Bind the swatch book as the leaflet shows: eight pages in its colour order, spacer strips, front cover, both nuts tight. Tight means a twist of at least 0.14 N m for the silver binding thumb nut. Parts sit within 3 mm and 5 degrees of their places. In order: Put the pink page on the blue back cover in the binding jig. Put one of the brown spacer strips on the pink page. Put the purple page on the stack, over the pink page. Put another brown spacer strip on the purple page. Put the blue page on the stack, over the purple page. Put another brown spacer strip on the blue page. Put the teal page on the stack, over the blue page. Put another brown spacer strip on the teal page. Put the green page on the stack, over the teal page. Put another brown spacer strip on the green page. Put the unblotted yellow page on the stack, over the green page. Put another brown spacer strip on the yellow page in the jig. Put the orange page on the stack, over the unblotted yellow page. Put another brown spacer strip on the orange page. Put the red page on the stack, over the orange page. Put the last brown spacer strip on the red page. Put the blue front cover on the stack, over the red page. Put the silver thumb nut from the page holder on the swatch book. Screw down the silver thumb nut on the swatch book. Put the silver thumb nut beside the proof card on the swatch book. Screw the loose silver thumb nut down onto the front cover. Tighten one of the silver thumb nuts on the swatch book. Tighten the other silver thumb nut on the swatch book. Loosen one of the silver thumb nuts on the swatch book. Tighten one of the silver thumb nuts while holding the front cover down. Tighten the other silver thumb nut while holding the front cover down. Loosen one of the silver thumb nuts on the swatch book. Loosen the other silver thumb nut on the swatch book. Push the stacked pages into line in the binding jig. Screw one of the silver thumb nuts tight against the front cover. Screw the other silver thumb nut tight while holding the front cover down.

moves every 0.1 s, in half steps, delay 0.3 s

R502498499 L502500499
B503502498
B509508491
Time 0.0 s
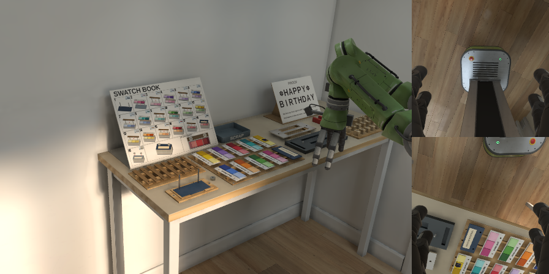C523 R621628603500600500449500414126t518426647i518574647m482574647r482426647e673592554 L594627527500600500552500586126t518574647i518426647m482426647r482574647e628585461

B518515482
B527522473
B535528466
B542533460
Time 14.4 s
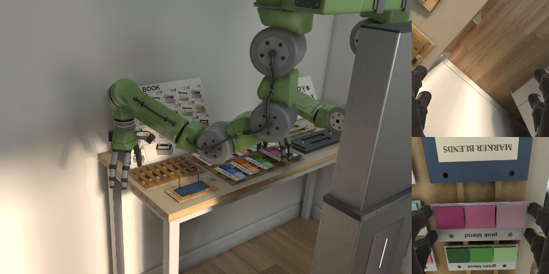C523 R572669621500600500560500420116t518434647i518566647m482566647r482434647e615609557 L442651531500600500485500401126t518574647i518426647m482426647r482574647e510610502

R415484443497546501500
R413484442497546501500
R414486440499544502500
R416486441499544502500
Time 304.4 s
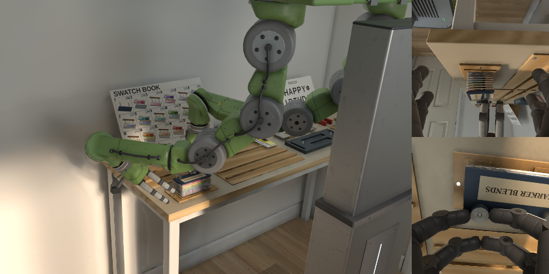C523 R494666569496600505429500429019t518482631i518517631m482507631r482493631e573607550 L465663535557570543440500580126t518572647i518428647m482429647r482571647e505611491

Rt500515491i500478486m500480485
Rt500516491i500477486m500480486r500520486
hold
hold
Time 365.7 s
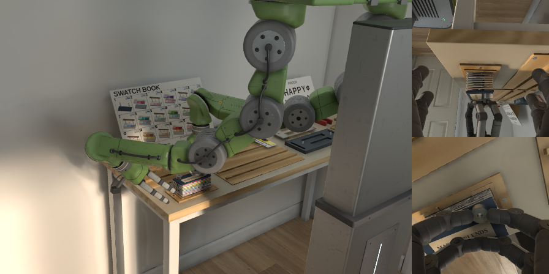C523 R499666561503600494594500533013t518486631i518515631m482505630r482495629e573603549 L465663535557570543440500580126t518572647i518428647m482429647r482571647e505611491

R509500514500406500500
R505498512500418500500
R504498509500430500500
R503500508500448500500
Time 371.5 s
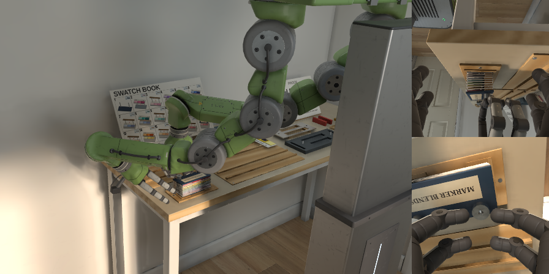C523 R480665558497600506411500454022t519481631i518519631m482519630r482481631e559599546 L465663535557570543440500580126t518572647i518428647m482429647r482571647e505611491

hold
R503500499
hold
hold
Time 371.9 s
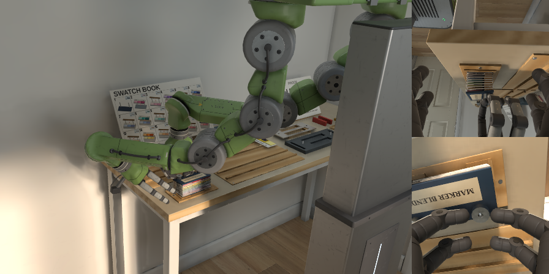C523 R480666557497600506411500454022t519481631i518519631m482519630r482481631e559599546 L465663535557570543440500580126t518572647i518428647m482429647r482571647e505611491

hold
R501498498t500502500i500497500m500497500r500503500
Rt500505500i500495500m500495500r500505500
Ri500495500r500505500
Rt500504500i500495500m500495500r500505500
Rt500498500i500500499m500495501r500505500
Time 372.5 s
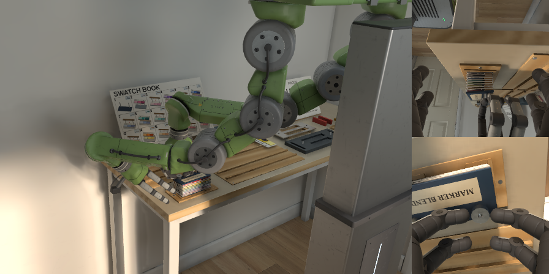C523 R480666557497600506411500454021t519481631i518519631m482518630r482482631e559599546 L465663535557570543440500580126t518572647i518428647m482429647r482571647e505611491

Ri500500499m500495500r500505500
Rm500495500r500505500
Rm500494500r500505500
Rm500495500r500505500
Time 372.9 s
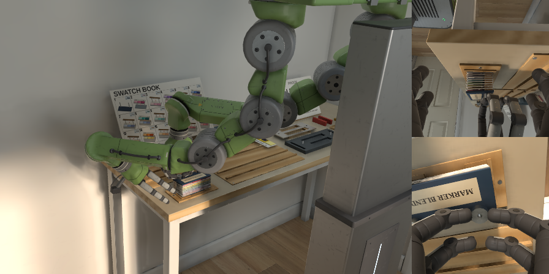C523 R480666557497600506411500454016t519484632i518516631m482513631r482488631e559599546 L465663535557570543440500580126t518572647i518428647m482429647r482571647e505611491

Rt500505498i500495498m500496497r500504497
Rt500512494i500486492m500488491r500512491
Rt500516491i500478487m500481485r500519485
Rt499516491i500477486m500480485r500520485
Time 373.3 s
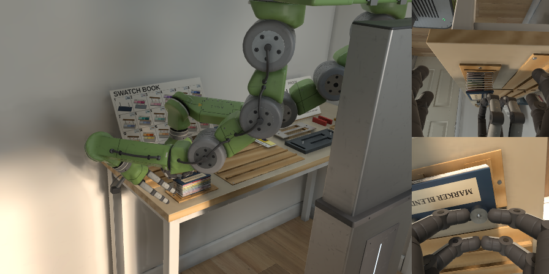C523 R480666557497600506411500454018t519482631i518516631m482507631r482493631e558599546 L465663535557570543440500580126t518572647i518428647m482429647r482571647e505611491

Rr500521485
Rt499516490i500477485
hold
hold
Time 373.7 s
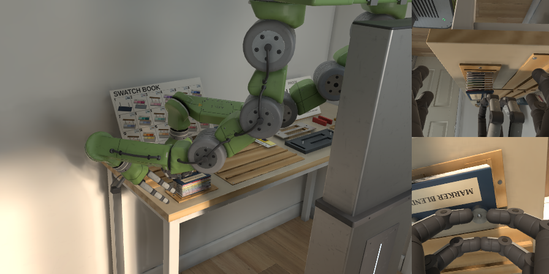C523 R480666557497600506411500454013t519485630i518514630m482506629r482494629e559599546 L465663535557570543440500580126t518572647i518428647m482429647r482571647e505611491

R501498498500490500500
R499498497500476500500
R497498496500464500500
R498498495500456500500
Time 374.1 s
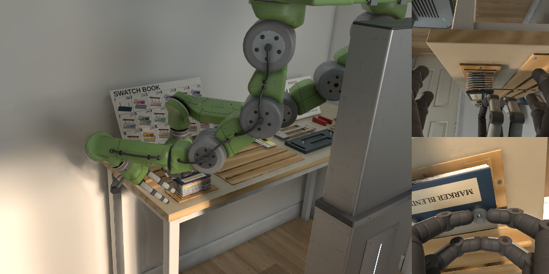C523 R480666557497600506411500454013t517486630i518514630m482506630r482495630e559599546 L465663535557570543440500580126t518572647i518428647m482429647r482571647e505611491

R497498494500450500500
R497498494500446500500
R497498492500446500500
R497498492500444500500
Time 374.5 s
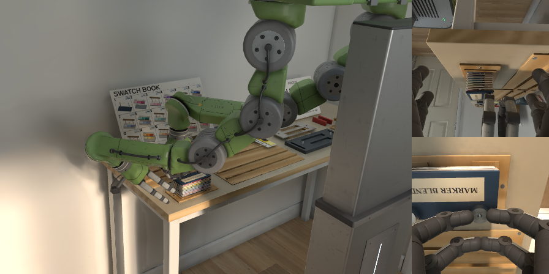C523 R479666556496600505425500434013t517486630i518514630m482506630r482495630e559599546 L465663535557570543440500580126t518572647i518428647m482429647r482571647e505611491

R500498491499444502500
R500498491499448502500
R501498494500468500500t501515490i499477484
Ri499477484
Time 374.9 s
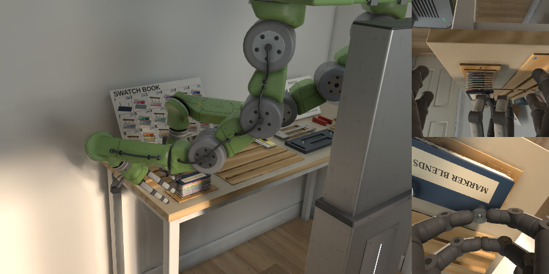C523 R478666555494600503457500410013t517486630i518514630m482506630r482495630e558599546 L465663535557570543440500580126t518572647i518428647m482429647r482571647e505611491

Ri499477484
Ri499477484
R503498499500498500500t500514492i498478486m500480486r500519486
R502498496500486500500t500513493i498480488m500483488r500517488
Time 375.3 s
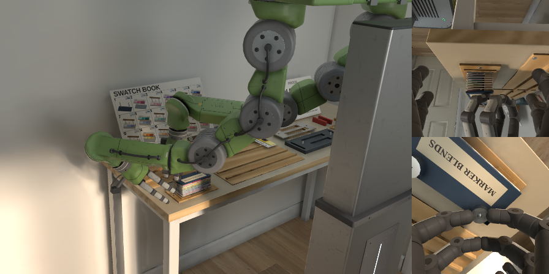C523 R477666554493600501481500402013t518486630i518514630m482506630r482495630e559599546 L465663535557570543440500580126t518572647i518428647m482429647r482571647e505611491

R503498495500472500500t500511493i498482489m500484489r500516489
R502498492500456500500t501511494i498483490m500485490r500514490
R503498490500442500500t501510494i498484490m500486491r500514491
R507498488500426500500t500509495i498485491m500487492r500513492
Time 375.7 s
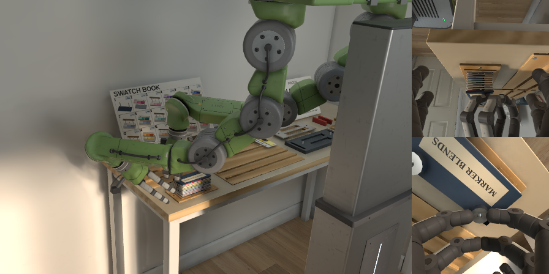C523 R477666553493600501488500401013t518486631i518514631m482506630r482495630e558599546 L465663535557570543440500580126t518572647i518428647m482429647r482571647e505611491

R507498486500412500500i498485491
R509498487500406500500i498485491m500488492r500512492
R513498489500404500500i498486491
R515498490500404500500i498486492m500488493
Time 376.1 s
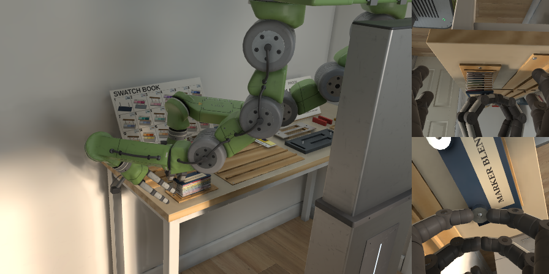C523 R477666551494600497535500406013t519486631i518514631m482506630r482495630e558598546 L465663535557570543440500580126t518572647i518428647m482429647r482571647e505611491

R514498491500406500500t500508496i498486492
R516498495500406500500i498486492r500511493
R518498496500406500500i498486492
R516498499500404500500i498486492
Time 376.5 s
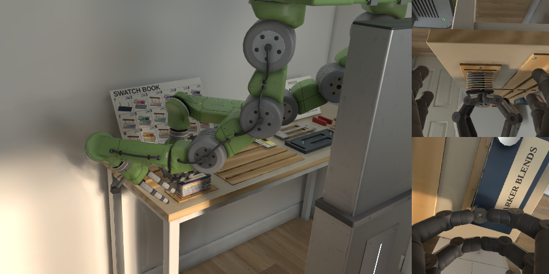C523 R480666549497600494588500453013t518486631i518514631m482506630r482495630e559597546 L465663535557570543440500580126t518572647i518428647m482429647r482571647e505611491

R517498502500406500500i498486492m500489493
R514498503500418500500i498486492
R512498504500434500500i498486492
R510498503500450500500i498486492
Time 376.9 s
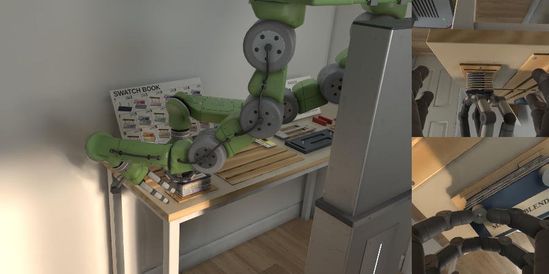C523 R483666548502600494598500522013t518486631i518514631m482506630r482495630e559596546 L465663535557570543440500580126t518572647i518428647m482429647r482571647e505611491

R508498502500464500500i498486492
R504498500500480500500i497486492
Ri497486492
Ri497486492
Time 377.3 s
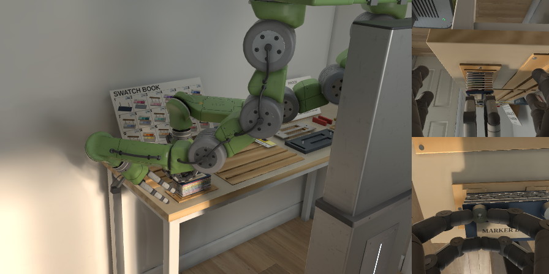C523 R485666549504600495578500563013t518485631i518514631m482506630r482495630e559595546 L465663535557570543440500580126t518572647i518428647m482429647r482571647e505611491

Ri497486492
Rt500506497i498489494m500491495r500509495
Rt500502499i499496498m500497498r500503498
Rt500499500i500501500m500501500r500499500
Rt500498500
Rt500498500i500501500m500502500r500498500
Rt500497500i500502500m500502500r500498500
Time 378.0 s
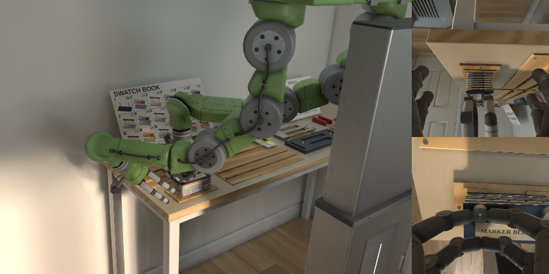C523 R485666549505600495575500567014t518485631i518515631m482506630r482494630e559595546 L465663535557570543440500580126t518572647i518428647m482429647r482571647e505611491

Rt500495500i500505500m500507500r500493500
Ri500507499m500511500r500488500
Rt500499500i500505499
Ri500500499
Ri500497500
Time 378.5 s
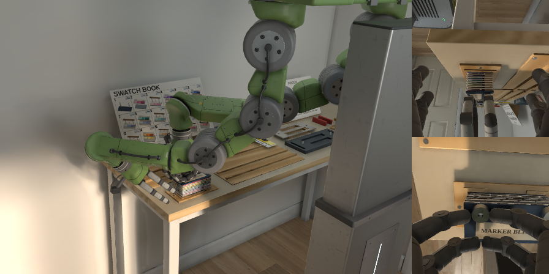C523 R485666549505600495574500567021t518481631i518518631m482510630r482491630e559595546 L465663535557570543440500580126t518572647i518428647m482429647r482571647e505611491

hold
Rm500501500
hold
hold
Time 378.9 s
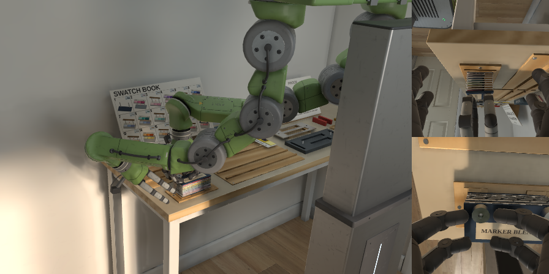C523 R485666549505600495574500567025t518480631i518522630m482519630r482481630e559595546 L465663535557570543440500580126t518572647i518428647m482429647r482571647e505611491

R503490499500514500500
R502482496500530500500
R498486495500548500500
R494496495500562500500
R490498497500580500500
